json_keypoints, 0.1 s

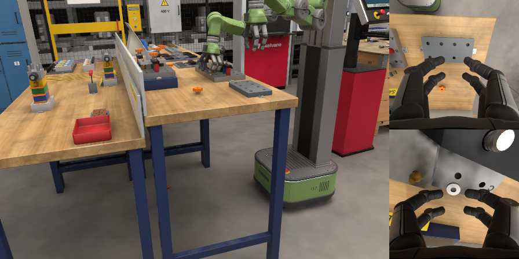R 634 106 919, 19 8 -98, -38 93 0, 36, tips 18 -26 131, 18 26 130, -18 26 130, -18 -26 130. L 529 414 1070, 0 0 -100, 0 100 0, 36, tips 18 26 147, 18 -26 147, -18 -26 147, -18 26 147. Base. Camera 1121 1596 1225, -24 -90 -37, -96 27 -4
{"right": {"points": [610.8, 96.6, 1036.4, 644.5, 80.6, 918.9, 623.5, 132.3, 919.2], "thumb": [18.4, -25.8, 130.6], "index": [18.4, 26.1, 130.4], "middle": [-18.4, 25.7, 130.3], "ring": [-18.4, -26.0, 130.2]}, "left": {"points": [529.3, 414.0, 1190.0, 528.6, 441.8, 1070.0, 528.8, 386.2, 1070.0], "thumb": [18.2, 25.8, 147.0], "index": [18.4, -25.8, 146.7], "middle": [-18.4, -25.8, 146.8], "ring": [-18.4, 25.7, 147.1]}, "base": [0.0, 0.0, 0.000]}

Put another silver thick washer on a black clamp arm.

{"right": {"points": [610.6, 96.3, 1027.3, 644.5, 80.2, 909.9, 623.4, 132.1, 910.1], "thumb": [18.4, -26.2, 130.6], "index": [18.4, 26.2, 130.1], "middle": [-18.4, 26.2, 130.3], "ring": [-18.4, -26.1, 130.2]}, "left": {"points": [529.4, 413.9, 1190.1, 528.7, 442.0, 1070.1, 528.9, 385.8, 1070.1], "thumb": [18.2, 26.2, 147.2], "index": [18.4, -26.5, 147.0], "middle": [-18.4, -26.2, 146.8], "ring": [-18.4, 26.0, 147.1]}}
